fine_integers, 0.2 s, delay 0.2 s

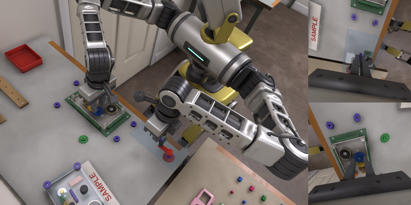R 451 -88 61, 0 0 -100, 99 15 0, 24. L 389 134 114, 0 0 -100, -99 -15 0, 6. Base. Camera 719 316 737, -51 -36 -78, -74 65 18
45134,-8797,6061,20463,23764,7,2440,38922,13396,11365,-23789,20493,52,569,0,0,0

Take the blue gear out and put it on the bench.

45146,-8793,4320,20458,23762,10,2440,38931,13384,11395,-23788,20491,51,11,-6,-9,-1
